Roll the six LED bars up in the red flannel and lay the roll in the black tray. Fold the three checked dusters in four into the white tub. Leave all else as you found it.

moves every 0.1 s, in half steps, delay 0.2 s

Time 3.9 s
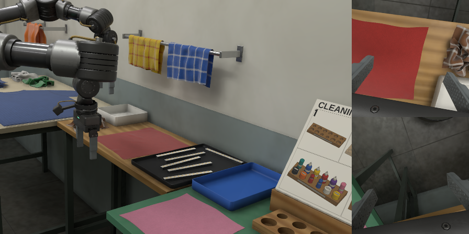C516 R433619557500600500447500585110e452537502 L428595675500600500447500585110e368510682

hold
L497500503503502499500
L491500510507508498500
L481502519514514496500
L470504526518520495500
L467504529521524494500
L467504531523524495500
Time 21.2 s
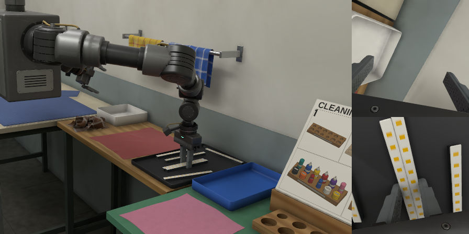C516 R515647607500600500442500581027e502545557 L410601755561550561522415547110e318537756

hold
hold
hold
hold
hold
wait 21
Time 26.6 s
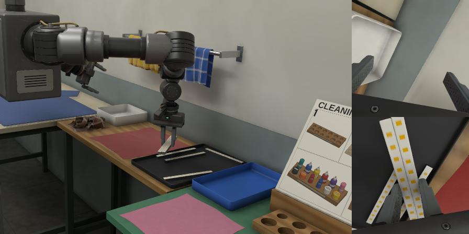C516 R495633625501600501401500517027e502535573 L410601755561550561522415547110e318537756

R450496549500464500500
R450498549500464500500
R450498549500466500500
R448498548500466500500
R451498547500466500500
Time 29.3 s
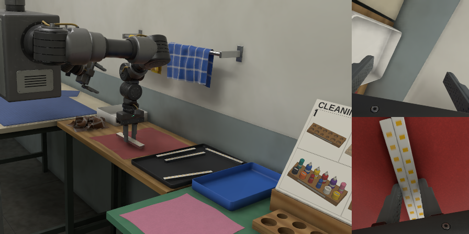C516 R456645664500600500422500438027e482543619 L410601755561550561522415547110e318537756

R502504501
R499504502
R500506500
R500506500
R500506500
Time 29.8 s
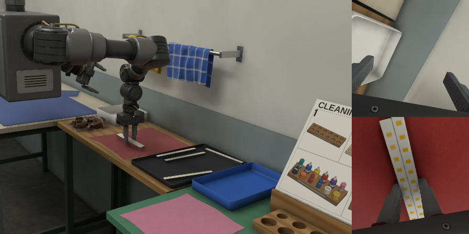C516 R456646664500600500422500438027e481544619 L410601755561550561522415547110e318537756

R500504500
R500504500
R500504500
R500506500
R499506502
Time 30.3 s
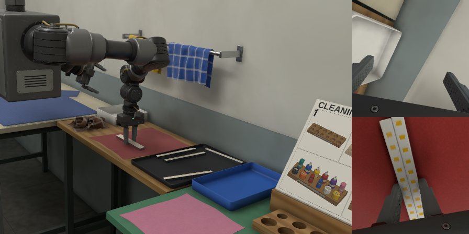C516 R457648664500600500422500438027e481545619 L410601755561550561522415547110e318537756

R500500500
hold
hold
hold
hold
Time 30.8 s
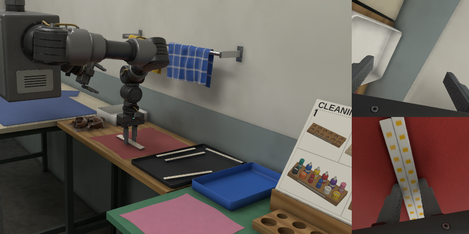C516 R457648664500600500422500438027e481545619 L410601755561550561522415547110e318537756

hold
hold
hold
hold
hold
R500500500500500500511
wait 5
R498484499
R498468499500500500504
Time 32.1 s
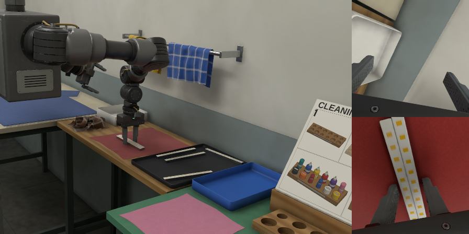C516 R457648664500600500422500438038e481545619 L410601755561550561522415547110e318537756

R499452497
R501448496500502500505
R501460496500512500500
R505476497502524501500
R509490492503532499500
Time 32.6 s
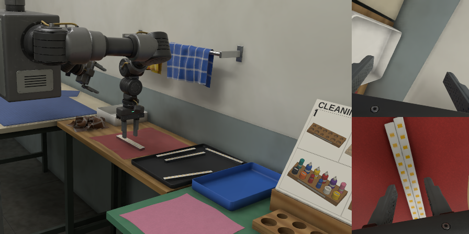C516 R457638664500600501420501440043e483539618 L410601755561550561522415547110e318537756

R514494490504534499503
R520496483504534499500
R525496481504536499500
R530494478504536499500e521496469
R533494475504536499503
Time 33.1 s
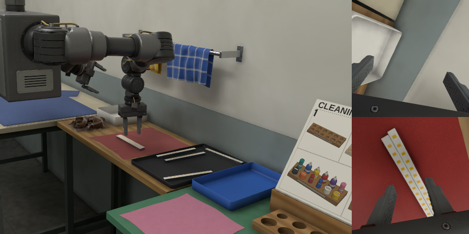C516 R460637661501600503407503464046e487540612 L410601755561550561522415547110e318537756

R538496473504536499500
R542496469503536499500
R544498468503536499500
R547498467504536499504
R549498465504536499500
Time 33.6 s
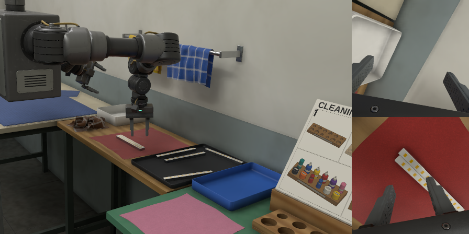C516 R469635654504600506400504494049e492539603 L410601755561550561522415547110e317537756

R552496464504534499500
R552496462504534499500
R552498462504536499503e519494449
R554500463503536499500
R555498465503536499500
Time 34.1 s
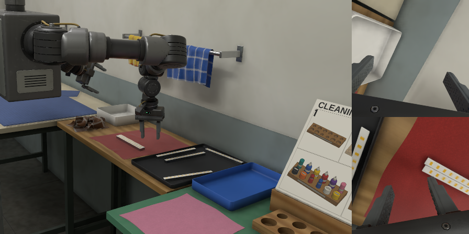C516 R481635646506599508403504523056e498540590 L410601755561550561522415547110e317537756

R555498465504536499500
R554500465504536499503
R553500467504536499500
R552500469504536499500
R552500471504536499500
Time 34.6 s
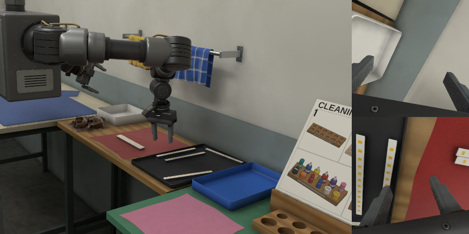C516 R495635638509599509414503551059e501540578 L410601755561550561522415547110e317537756

R554504471504534499505
R559512473504534499500
R561522474506534500500e504512470
R549528480506532500500
R531530489507524498500
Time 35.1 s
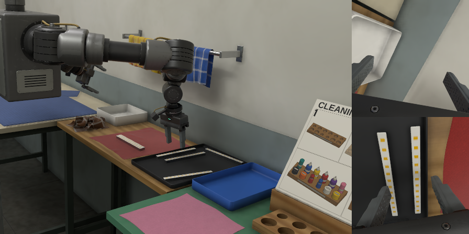C516 R508637631512599510433501574064e502542570 L410601755561550561522415547110e318537756

R514526496504516499500
R505520497503506499503
R502510501
R500504500
hold
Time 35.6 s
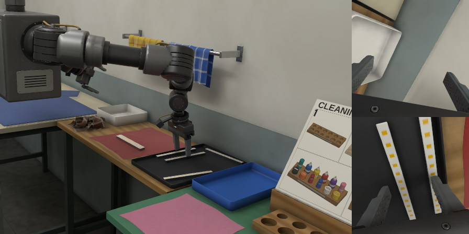C516 R512642629514598511442499581064e502546568 L410601755561550561522415547110e318537756

R498500499500500500503
hold
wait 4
R502500501
R505502504
R508502507
